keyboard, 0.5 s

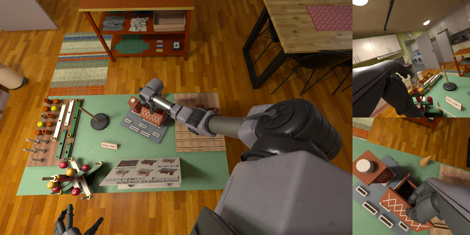R -156 863 372, -29 70 -65, 24 71 66, 1, tips 15 38 124, 21 55 125, 5 54 125, -12 42 56, -28 39 51. L -324 607 -136, -28 82 50, 79 49 -37, 96, tips 15 12 123, 26 -105 124, 5 -106 125, -16 -106 122, -40 -102 103. Base. Head -59 69. Camera 1001, 0 93 36, 100 0 0

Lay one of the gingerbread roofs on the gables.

R> f6 x1
